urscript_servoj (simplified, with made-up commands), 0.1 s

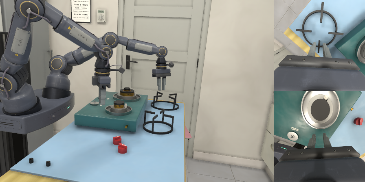R joints -11 31 15 103 -30 60 9, 432 -88 982, -1 0 -100, 55 -84 -1, 25. L joints 5 57 -18 39 3 76 -63, 665 336 971, 9 -11 -99, -74 -67 0, 23. Torso joints 531. Base. Camera 763 -989 1274, -18 95 -24, 98 20 5
right: servoj([-0.1854, 0.5439, 0.2581, 1.7901, -0.5238, 1.0453, 0.1585])
right: rq_move(198)
left: servoj([0.0848, 0.9929, -0.3072, 0.6825, 0.0441, 1.3339, -1.0912])
left: rq_move(202)
set_torso([0.531])
set_base([0.000, 0.000, 0.0000])

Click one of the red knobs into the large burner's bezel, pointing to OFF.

right: servoj([-0.0661, 0.5629, 0.2526, 1.7062, -0.5469, 1.0643, -0.0822])
set_base([0.000, 0.000, -0.0001])
